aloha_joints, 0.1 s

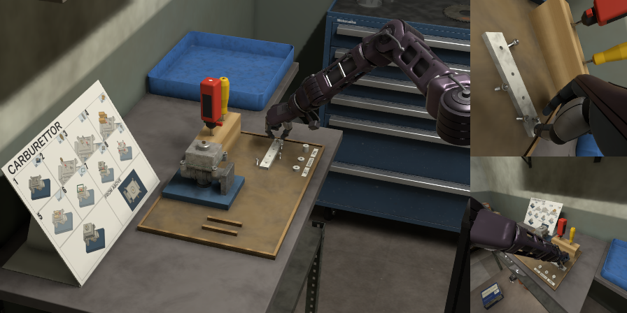R joints 79 146 -138 73 63 -4 30, -223 -655 941, -35 -13 -93, 35 -94 0, 7, tips 13 25 105, 13 53 105, 6 36 63, -8 33 55, -18 33 50. Torso joints 753. Base. Camera 1495 -35 2002, -78 -34 -53, -40 91 1
[1.380, 2.548, -2.406, 1.274, 1.096, -0.061, 0.520, 0.08, 0.013, 0.025, 0.105, 0.013, 0.053, 0.105, 0.006, 0.036, 0.063, -0.008, 0.033, 0.055, -0.018, 0.033, 0.050, 0.753, 0.000, 0.000, 0.000]

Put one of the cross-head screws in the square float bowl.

[1.415, 2.551, -2.407, 1.259, 1.079, -0.073, 0.511, 0.08, 0.013, 0.025, 0.105, 0.013, 0.053, 0.106, 0.006, 0.036, 0.063, -0.008, 0.033, 0.055, -0.017, 0.033, 0.050, 0.753, 0.000, 0.000, 0.000]
